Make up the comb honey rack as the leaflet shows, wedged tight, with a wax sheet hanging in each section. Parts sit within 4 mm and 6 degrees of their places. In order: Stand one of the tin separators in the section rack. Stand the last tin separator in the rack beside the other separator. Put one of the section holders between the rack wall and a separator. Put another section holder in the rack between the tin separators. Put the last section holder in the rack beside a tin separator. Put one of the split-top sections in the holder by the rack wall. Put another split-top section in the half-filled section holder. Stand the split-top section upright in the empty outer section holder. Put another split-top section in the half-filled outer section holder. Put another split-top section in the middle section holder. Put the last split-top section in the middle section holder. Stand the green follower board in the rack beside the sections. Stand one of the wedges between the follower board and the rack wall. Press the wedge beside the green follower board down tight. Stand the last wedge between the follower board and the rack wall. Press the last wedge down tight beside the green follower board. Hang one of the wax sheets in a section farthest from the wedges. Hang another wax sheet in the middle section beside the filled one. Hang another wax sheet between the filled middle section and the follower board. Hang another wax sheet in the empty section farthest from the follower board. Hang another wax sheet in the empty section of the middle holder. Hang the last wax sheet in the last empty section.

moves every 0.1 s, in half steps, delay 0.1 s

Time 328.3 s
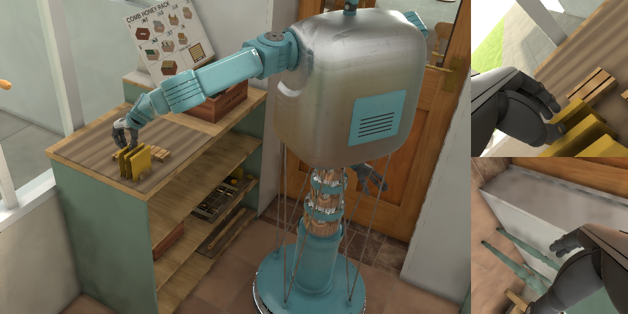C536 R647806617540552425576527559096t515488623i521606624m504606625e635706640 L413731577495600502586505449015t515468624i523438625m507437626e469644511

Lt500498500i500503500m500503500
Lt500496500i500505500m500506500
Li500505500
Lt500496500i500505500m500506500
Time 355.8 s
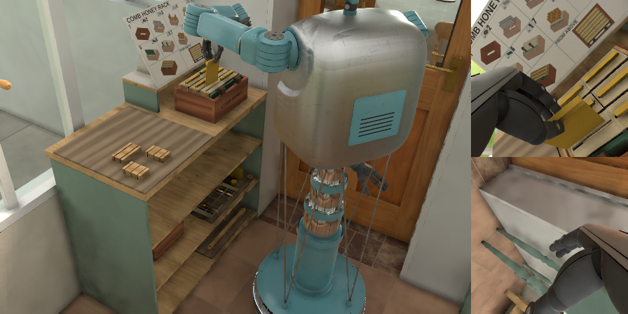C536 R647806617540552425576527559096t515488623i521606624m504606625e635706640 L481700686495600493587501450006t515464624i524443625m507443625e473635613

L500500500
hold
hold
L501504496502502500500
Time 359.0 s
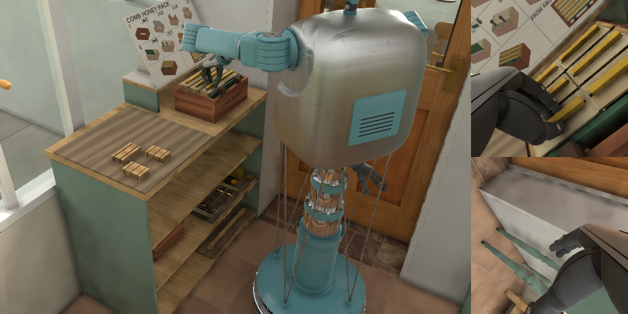C536 R647806617540552425576527559096t515488623i521606624m504606625e635706640 L481726684500600503585502447009t515466624i524442625m506442625e471649609

Lt500504500i500497500m500497500
hold
Lt500503500
hold
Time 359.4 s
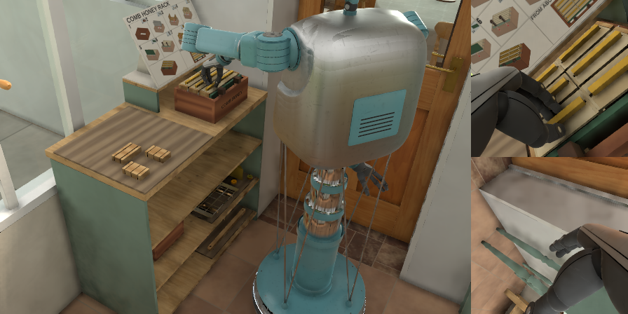C536 R647806617540552425576527559096t515488623i521606624m504606625e635706640 L481726684500600503585502447015t515469624i524438625m506439625e471649609

hold
hold
L502480500t501504500i500497500m500497500
L506456501t501508500i500493500m500493500
L515432504t500505500
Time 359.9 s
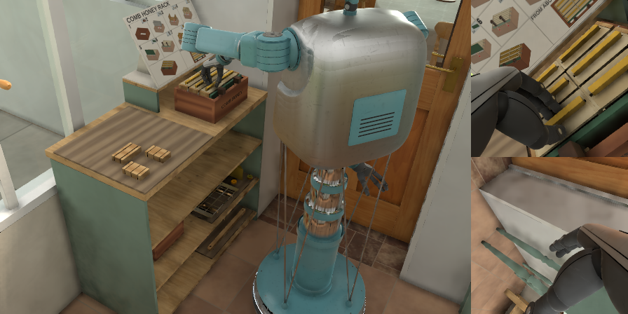C536 R647806617540552425576527559096t515488623i521606624m504606625e635706640 L481724684500600503585502447018t515471624i524438625m506438625e471648609

L525418506t500502500
L530412509m500498500
L530416507
L523432506
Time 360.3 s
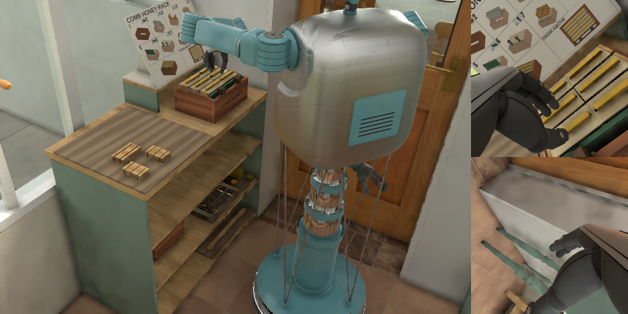C536 R647806617540552425576527559096t515488623i521606624m504606625e635706640 L486708685500600504585502447029t515476624i524431626m506431625e470640610

L517452503
L509476503
hold
hold
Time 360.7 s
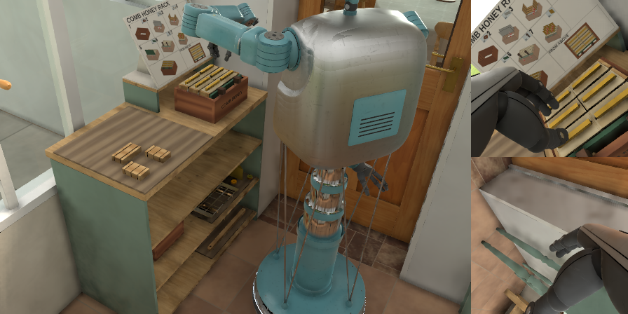C536 R647806617540552425576527559096t515488623i521606624m504606625e635706640 L490697686500600504585502447030t515476624i524431626m506431625e471634611

hold
hold
hold
hold
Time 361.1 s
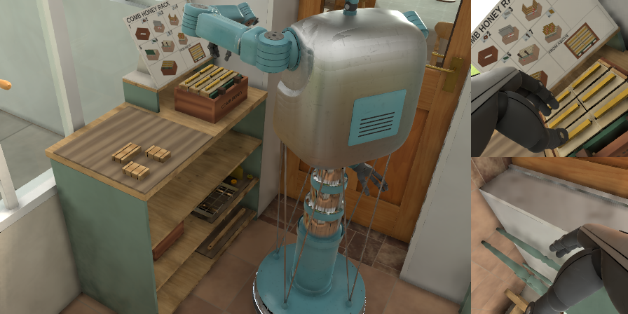C536 R647806617540552425576527559096t515488623i521606624m504606625e635706640 L490697686500600503585502447030t515476624i524431626m506431625e471634611

hold
hold
hold
hold
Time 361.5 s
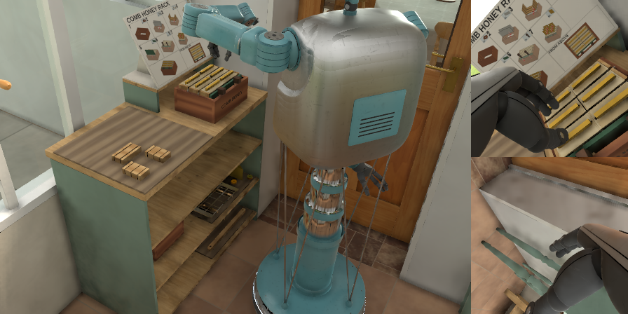C536 R647806617540552425576527559096t515488623i521606624m504606625e635706640 L490697686500600503585502447030t515476624i524431626m506431625e471634611

done
